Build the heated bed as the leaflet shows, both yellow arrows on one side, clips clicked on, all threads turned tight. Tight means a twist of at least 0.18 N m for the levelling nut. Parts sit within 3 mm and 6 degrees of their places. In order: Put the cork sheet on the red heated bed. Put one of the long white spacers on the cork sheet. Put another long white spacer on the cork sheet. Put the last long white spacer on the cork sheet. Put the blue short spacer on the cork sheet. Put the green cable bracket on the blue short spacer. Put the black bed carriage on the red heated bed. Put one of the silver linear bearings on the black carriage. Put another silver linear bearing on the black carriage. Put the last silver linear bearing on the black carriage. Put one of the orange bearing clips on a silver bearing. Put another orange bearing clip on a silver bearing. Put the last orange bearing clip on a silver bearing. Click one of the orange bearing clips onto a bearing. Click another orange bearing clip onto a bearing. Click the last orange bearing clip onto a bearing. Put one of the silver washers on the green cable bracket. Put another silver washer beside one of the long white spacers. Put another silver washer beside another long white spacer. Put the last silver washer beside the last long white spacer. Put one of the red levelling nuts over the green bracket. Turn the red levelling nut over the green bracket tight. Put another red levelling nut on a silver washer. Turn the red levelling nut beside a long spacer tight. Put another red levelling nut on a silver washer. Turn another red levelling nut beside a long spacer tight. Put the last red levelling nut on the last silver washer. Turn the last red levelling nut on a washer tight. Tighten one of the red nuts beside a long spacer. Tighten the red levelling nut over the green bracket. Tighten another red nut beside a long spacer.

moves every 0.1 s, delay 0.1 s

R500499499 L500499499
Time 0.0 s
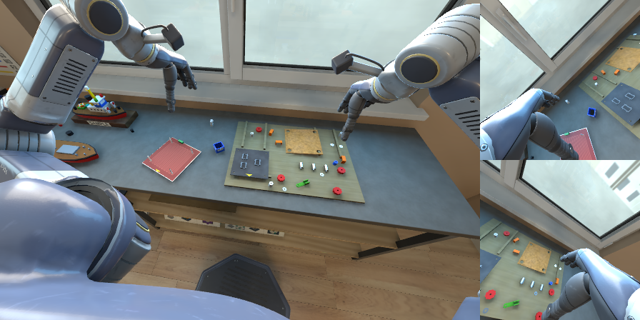C553 R569573338500600500532500595096t515488623i521606624m504606625r487607622l472604602e617552266 L460565356500600500469500405096t515512623i521394624m504394625r487393622l472396602e393558302 E518553

R500497499 L500497499
R500490499e500491500 L500490498e501490501
R501481498e500484500 L500481498e501483501
R501477498e500481501 L500476499e501479502
R500478498e500480501 L501477499e501479502
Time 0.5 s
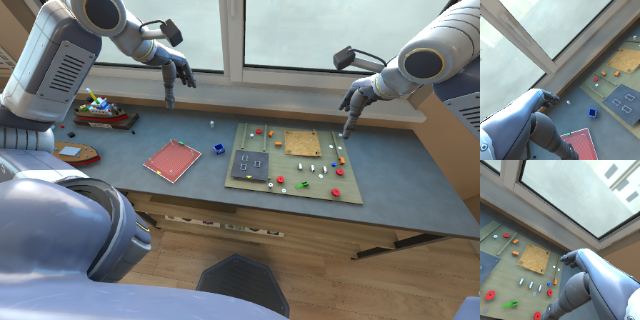C553 R569571338500600500531500595096t515488623i521606624m504606625r487607622l472604602e616552266 L459564356500600500469500405096t515512623i521394624m504394625r487393622l472396602e393558302 E518553

R500480499e500479500 L501479499e500479501
R500484499e501482499 L500485499e499483499
Re500489500 L500492499
hold
L500500498
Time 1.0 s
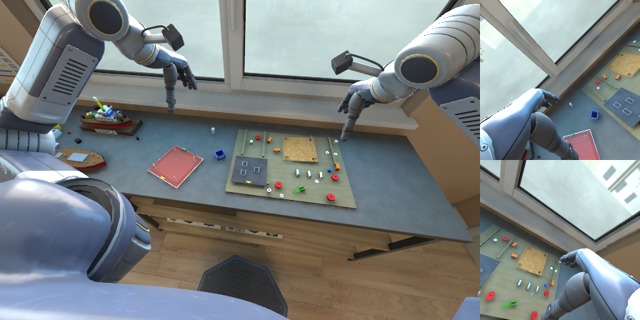C553 R569573338500600500532500595096t515488623i521606624m504606625r487607622l472604602e617552266 L460565356500600500469500405096t515512623i521394624m504394625r487393622l472396602e393558302 E518553

hold
hold
B500499501
B502492510
B507480526
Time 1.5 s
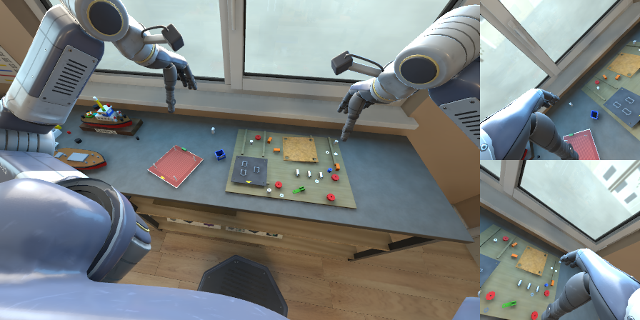C553 R569573338500600500532500595096t515488623i521606624m504606625r487607622l472604602e617552265 L460565356500600500469500405096t515512623i521394624m504394625r487393622l472396602e393558302 E518553

B512467543
B514460551
B513461548
B510471536
B505486518
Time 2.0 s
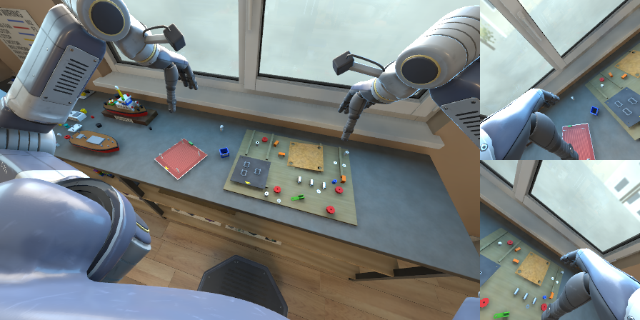C553 R568573338499600500532500595096t515488623i521606624m504606625r487607622l472604602e614552266 L459565356499600500469500405096t515512623i521394624m504394625r487393622l472396602e390557303 E518553

hold
hold
hold
hold
hold
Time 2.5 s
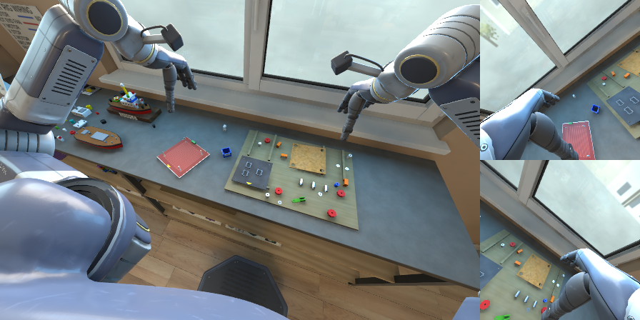C553 R569572337500600500531500595096t515488623i521606624m504606625r487607622l472604602e618551266 L460565356500600500469500405096t515512623i521394624m504394625r487393622l472396602e394558302 E518553

R504500499
hold
hold
hold
R506504492500497500500 L501505497500503500500
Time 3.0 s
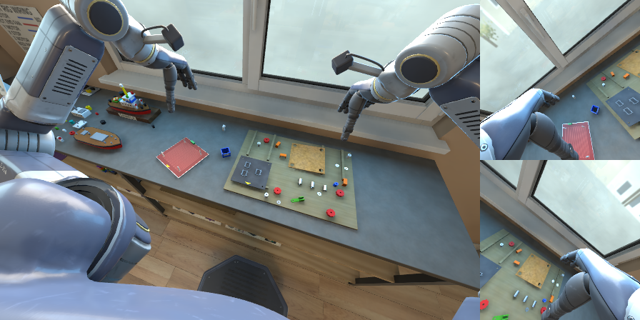C553 R569573338500600500532500595096t515488623i521606624m504606625r487607622l472604602e617551266 L459565356500600500469500405096t515512623i521394624m504394625r487393622l472396602e393557302 E518553

R514510484500494500500 L504512495500506500500
R522516476500494500500 L506519491500506500500
R527520470500494500500 L507523489500506500500
R528521467500493500500e517527453 L507528488500507500500
R528521466500493500500e513528450 L507531488501507500500
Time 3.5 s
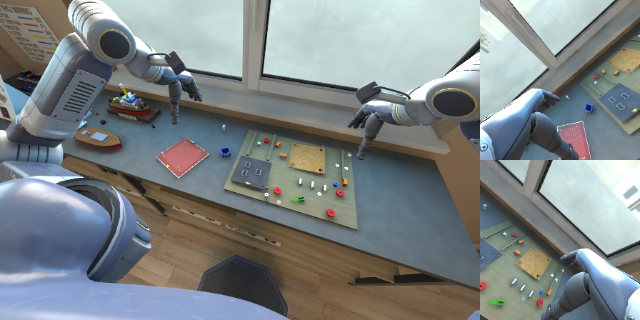C553 R580582325500600500520500598096t515488623i521606624m504606625r487607622l472604602e625563248 L462577352500600499458499409096t515512623i521394624m504394625r487393622l472396602e391568300 E518553

R528522467500493500500e507529450 L507531488501507500500
R529522468500494500500e503530447 L507531489500506500500
R529522467500494500500 L506529489500506500500
R528522467500493500500 L506526490500507500500e499519488
R524519471500493500500 L504522491500507500500
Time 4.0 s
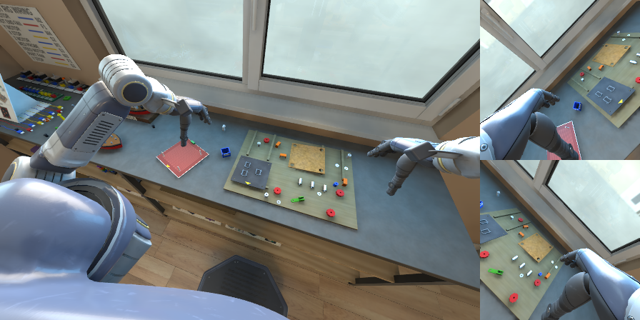C553 R595593309500600501509499600096t515488623i521606624m504606625r487607622l472604602e626576225 L465592347500600500448500415096t515512623i521394624m504394625r487393622l472396602e391579295 E518553

R520516476499494500500 L503518492500506500500
R515512482499494500500 L502513495500506500500
R511508488500494500500 L502509497500506500500
R506504494500496500500 L501504498
hold
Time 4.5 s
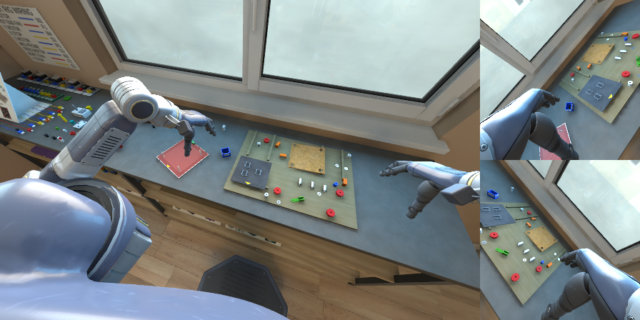C553 R604600299500600500497500600096t515488623i521606624m504606625r487607622l472604602e620588207 L467600344500600500438500421096t515512623i521394624m504394625r487393622l472396602e391586290 E518553

hold
R499499499
hold
hold
R499499498
L499499498
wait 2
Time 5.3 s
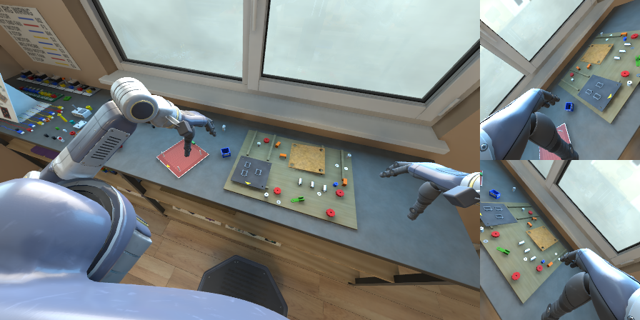C553 R604600299500600500497500600096t515488623i521606624m504606625r487607622l472604602e620587207 L467600344500600500438500421096t515512623i521394624m504394625r487393622l472396602e391586290 E518553

hold
E508495
E532480
E564459
E592441
E604433
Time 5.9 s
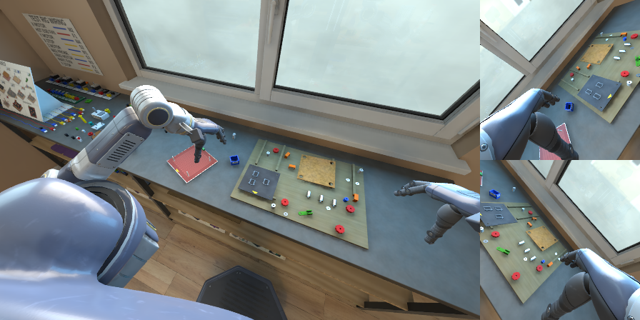C549 R611601286500600500508500600096t515488623i521606624m504606625r487607622l472604602e616589193 L480601346500600500430500429096t515512623i521394624m504394625r487393622l472396602e398587301 E525549

E596439
E569456
hold
hold
hold
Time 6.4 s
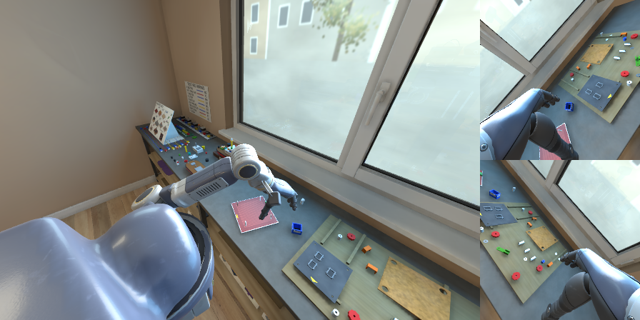C532 R624608229500600500551500586096t515488623i521606624m504606625r487607622l472604602e589595143 L532607340500600500406500466096t515512623i521394624m504394625r487393622l472396602e439593335 E551532

hold
hold
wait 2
E491505
E467517
E434533
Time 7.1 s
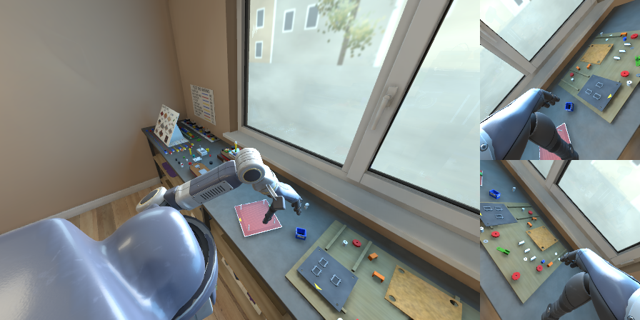C532 R624608230500600500551500586096t515488623i521606624m504606625r487607622l472604602e589595143 L532607340500600500406500466096t515512623i521394624m504394625r487393622l472396602e439593335 E550532

E401549
E378561
E368566
E375563
E396552
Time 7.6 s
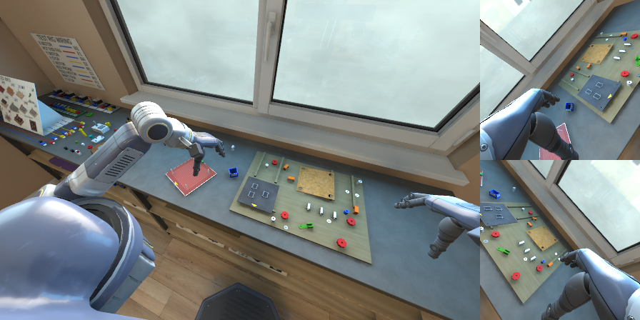C551 R598601306500600500489500599096t515488623i521606624m504606625r487607622l472604602e621588216 L458601341500600500445500417096t515512623i521394624m504394625r487393622l472396602e387587281 E514550

E430535
hold
hold
hold
hold
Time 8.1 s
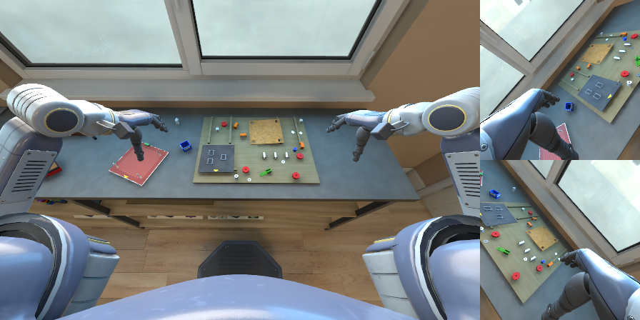C558 R577599330500600500466500594096t515488623i521606624m504606625r487607622l472604602e621586248 L433598329500600500466500406096t515512623i521394624m504394625r487393622l472396602e378584254 E500557

hold
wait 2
B500495500
B500482500
B499467500
B499458500
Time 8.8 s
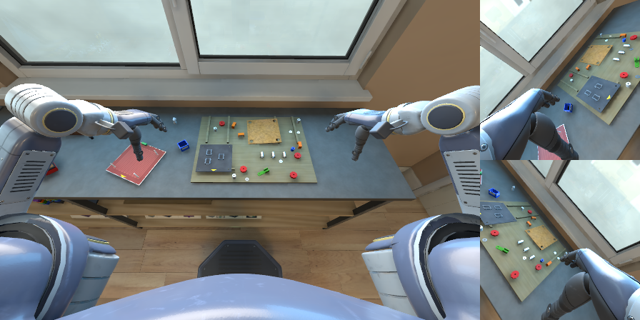C558 R578598330501600500465500594096t515488623i521606624m504606625r487607622l472604602e622586248 L434599329501600500467500406096t515512623i521394624m504394625r487393622l472396602e379584254 E500557

L508498499500501501500 B499459500
L502499499 B499470500
R495498499 B499487500
hold
hold
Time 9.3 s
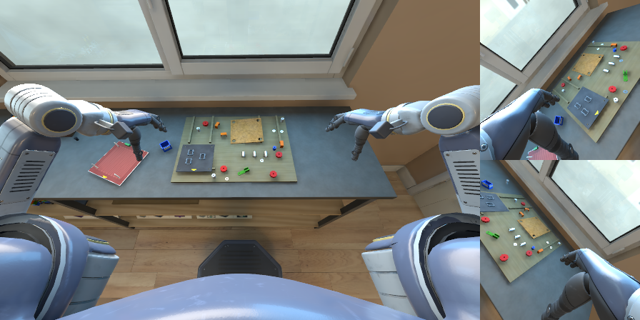C558 R575599330499600500465500594096t515488623i521606624m504606625r487607622l472604602e620586248 L432598329499600500466500406096t515512623i521394624m504394625r487393622l472396602e376585253 E500557

hold
hold
hold
hold
hold
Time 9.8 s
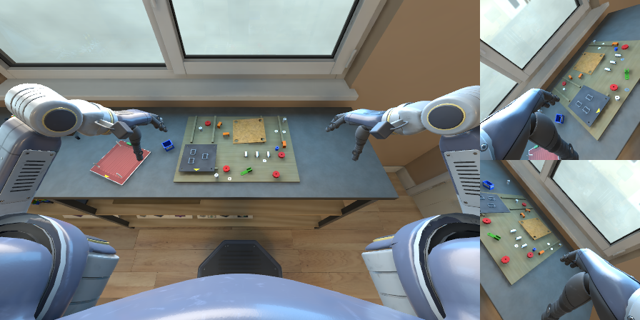C558 R577599330500600500466500594096t515488623i521606624m504606625r487607622l472604602e621586248 L433598329500600500466500406096t515512623i521394624m504394625r487393622l472396602e377584254 E500557

hold
hold
hold
Li499500500m500507500r500502500
Li497500500m500533494r500520501l501508504
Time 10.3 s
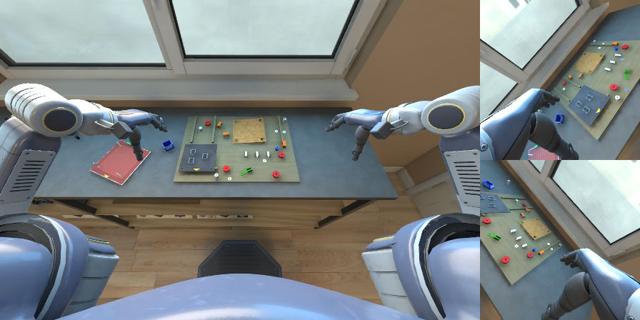C558 R577599330500600500466500594096t515488623i521606624m504606625r487607622l472604602e621586248 L433598329500600500466500406096t515512623i521394624m504395625r488394622l472396602e378584254 E500557

Li495500500m501556473r501552487l503537506
Li495500500m502551457r502562457l507561486
Lm502528460r502542447l506555457
Lr502515460l504527453
Lm500503492r501502487l501504471
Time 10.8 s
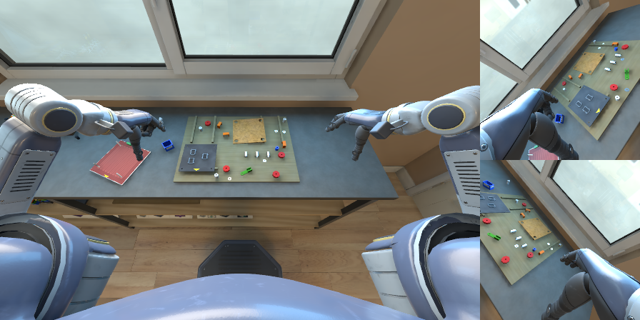C558 R577598330500600500466500594096t515488623i521606624m504606625r487607622l472604602e621586248 L433599329500600500466500406072t515512623i515395624m506455582r489460576l479462578e378584254 E500557

Lm500501495r500500498l500499493
Lm500500496r500500497l501499497
hold
Ri499500500m500495500r500499500 Lr500500498
Ri497500500m500471496r500482501l500495503 Lr500500499
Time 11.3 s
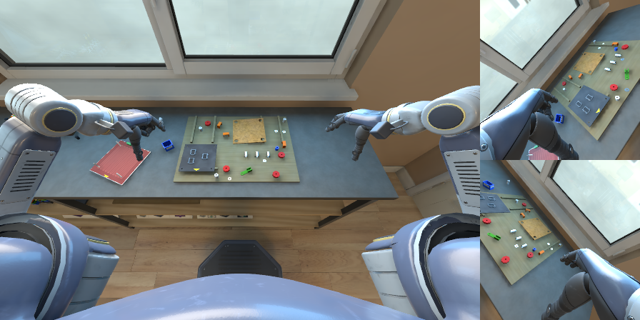C558 R577599330500600500466500594096t515488623i521606624m504605625r487606622l472604602e621586248 L433599329500600500466500406072t515512623i515395624m506456574r490460567l479461559e378584254 E500557

Ri495500500m501446477r501452490l503467506
Ri495500500m502447460r502437461l507440489
Rm502468455r502456449l507442460
Rr501482461l502470454
Rr501498480l500494469
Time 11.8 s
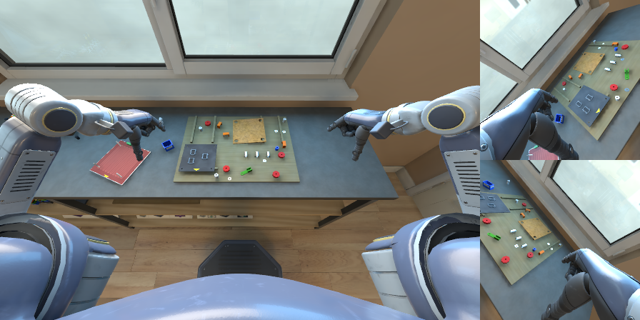C558 R577599330500600500466500594072t515488623i515605624m506544581r489541579l478538580e621586248 L433598329500600500466500406072t515512623i515395624m506456574r490460566l479461559e378584254 E500557

Rm500500496l501502489
Rm500500499r500500495l501500496
Rt500502500i500496501r500500498l501500498 Lt500498500i500504501
R496499505500501501500t500510501i500484501 L505499505500499500500t500490501i500516501
R490499514499503502500t500513501i500483497 L512499515500497499500t500487501i500517497
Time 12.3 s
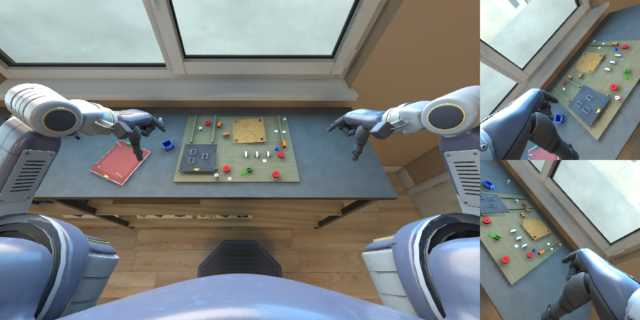C558 R577598330500600500466500594069t515489623i515603624m506544575r490540566l479539560e621586248 L433598329500600500466500406069t515511623i515397624m506456574r490460566l479461559e378584254 E500557

R483500525499504503500t500513499i500486493 L521500526500496499500t500487499i500514493
R478500534499504503500t500512493i501487483 L527501535500496499500t500488493i501513483
R475500538500504503500t500513485i501489486 L531500539500495499500t500487485i501511486
R474500539500504503500t500511485i501490491e491489542 L532499540501495499500t500489485i501510491e517486548
R473499539500504503500t501512489i500497498 L532499539501496499500t501488489i500503498
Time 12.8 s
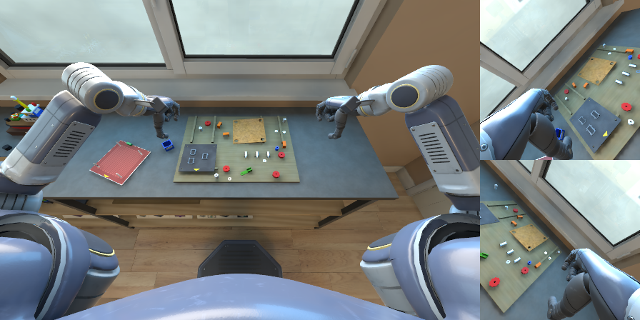C558 R566599346494600498472500596033t516512614i516576609m506544575r490540566l479539560e620583264 L447599346502600499474499404033t516488614i516423608m506456574r490460566l479461559e382580273 E500557

R473498538500503503500t500505495i500496500 L531499539501496499500t501495495i501504500
R473499538500504503500 L531499540501496499500
R474499539500504503500t500500499i500499499 L531499540501495499500t500500499i500501499e529487537
R474499539501504503500t501508498i501493497m500500498r500501498l500500499 L531499539501495499500t500492498i501507497m500500498r500499498l500500499
R474499538501504503500t501504500i500499500m500500499r500500499l500501500e476490533 L531499539501496499500t500496500i500501500m500501500r500499500l500500501
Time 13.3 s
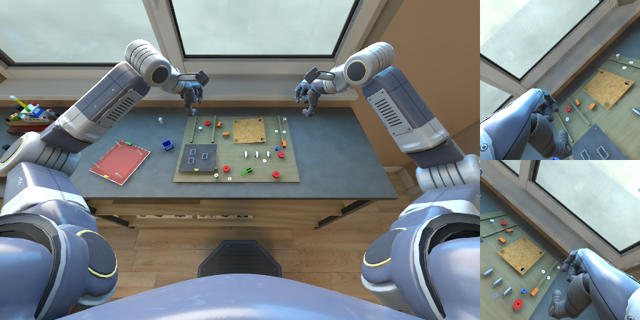C558 R549599370488599497480500598022t516520606i517571607m506544574r490540566l479539559e608577290 L466598371503600499482500402022t516480606i517429607m506456574r490460566l479461559e400572300 E500557

R473499538500504503500t501505499i501494499m500500499r500500499l500500499e474488532 L531499539501496499500t500494499i501507498m500500499r500500499l500500499
R473499539500504503500t500498501i499503501 L531499540501495499500t500502501i499497502l500501500
R474505538501504503500t500499501m500500501r500500501l500500501 L530502539501495499500t500502501m500500501r500500501
R476512535501504503500 L529507538501496499500m500500501r500500501l500500501
R482524526500504503500 L523520530501496499500i500498500
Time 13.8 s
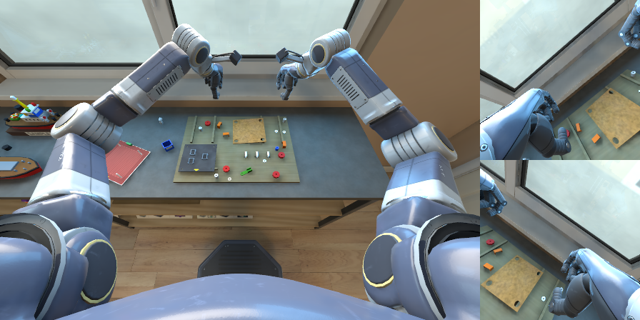C558 R535601392482598498487500599020t517523607i517571607m506544574r490540566l478539560e592573305 L483600393505600500490500400020t516478607i517429608m506457574r490460566l479461559e422568313 E500557

R490537514501504503500e486515504 L514536519501496499500e523511506
R497546505501504503500e495522496 L506548508501496499500e512519500
R500548500501504503500e497526492 L501551502501495499500e506524496
R500548498500504503500e496526491 L499552499501495499500e505525494
R500547498500504503500e494524492 L498552498501496499500e506524494
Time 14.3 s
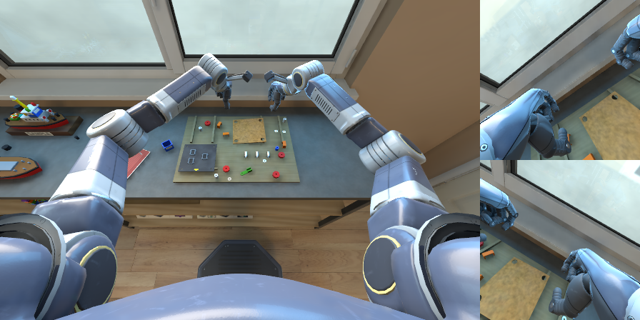C558 R532622396477597499494500600020t517523607i517571607m506544574r490540566l478539560e588582305 L487621399506600501498501400021t516478607i517428608m506457574r490460566l479461560e429575314 E500557

R500544498500504503500e493522492 L498548498501496499500e508523495
R500538499501504503500e493519493 L499542499501496499500e509518495
R501528499 L500532499500497499500
R500519498 L500522498500498499500
R500510498500501500500 L499512498
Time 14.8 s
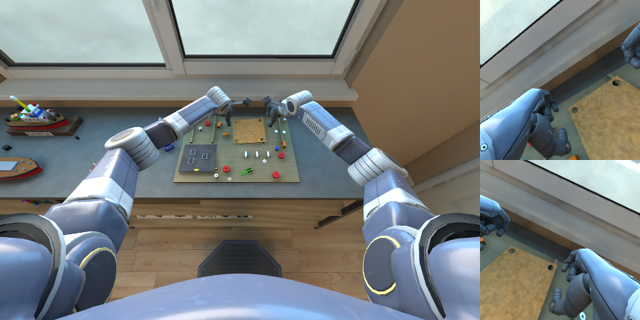C558 R532644396473596501499499600020t517523607i517571607m506544574r490540566l478539560e585594300 L487646399508600502505501400021t516478607i517428608m506457574r490460566l479461560e432586311 E500557

R500503499
R500500499500500500500
hold
hold
R500503499 L500504498
R499509499 L500511498500500501500
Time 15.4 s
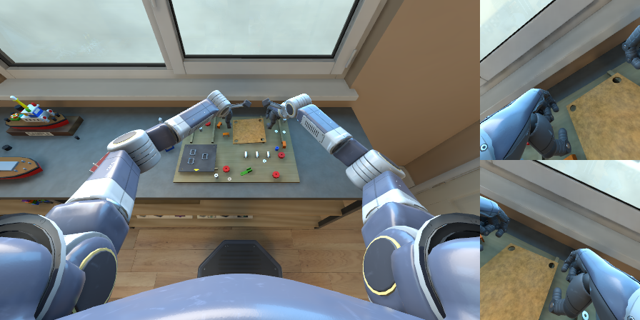C558 R532645396472596501500499600020t517523607i517571607m506544574r490540566l478539560e585594300 L487647399508600502505502400021t516478607i517428608m506457574r490460566l479461560e433587311 E500557

R499514499 L500517498
R500516499 L500518498
R500515499 L499516498
R499511498 L500512498
R499505498501500500500 L500506499
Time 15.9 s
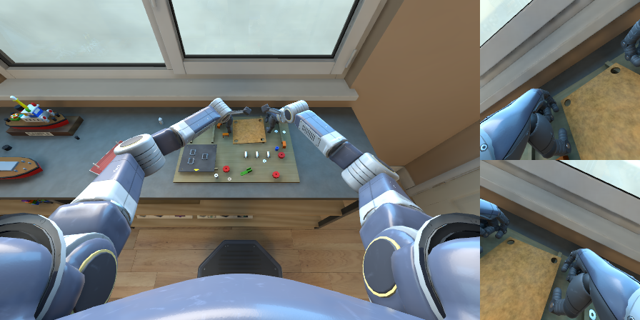C558 R532653396472596500500499600020t517523607i517571607m506544574r490540566l478539560e582597299 L487656398507600502505501400021t516478607i517428608m506457574r490460566l479461560e436591309 E500557

R500501499
L499502499t501500500
hold
hold
R498500499 L501501499
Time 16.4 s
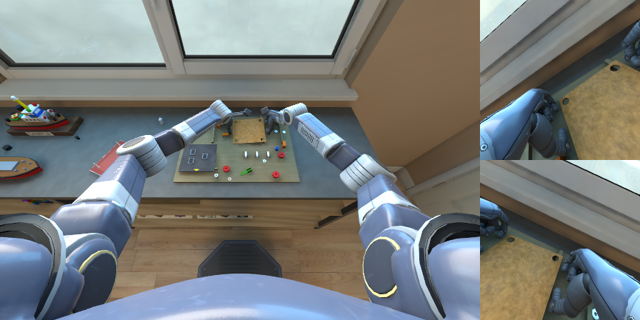C558 R532654396472596501500499600020t517523607i517571607m506544574r490540566l478539560e582598299 L487656399507600502505501400020t516478606i517428607m506457574r490460566l479461560e436591310 E500557

R497500499 L503501499
R496500499 L504501499t501500501
R496499499 L505501499
R496498499500500503500 L504498498500500495500
R497495499500500507500 L502495498500500489500t502500501
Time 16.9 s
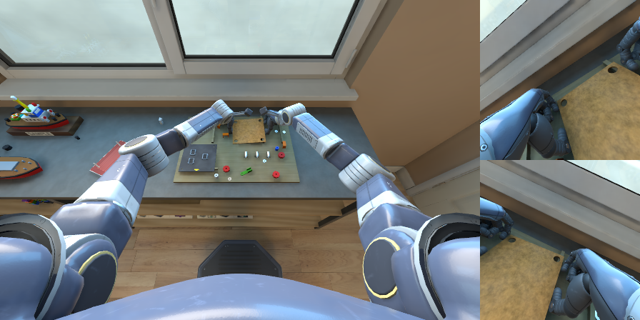C558 R530654396471596501500499600020t515523607i517571607m506544574r490540566l478539560e582598299 L489656399510600501505501400020t515477606i517428608m506457574r490460566l479461560e437591310 E500557

R498493499500500509500 L501491498501500485500t503500501e483505494
R499492498500500509500 L501489498501500484500
R498493498500500509500t503499499e503500499 L501489498501500484500
R498493498500500509500e502500499 L501489499501500484500t504500500
R499493499500500509500e500503498 L502490499500500483500
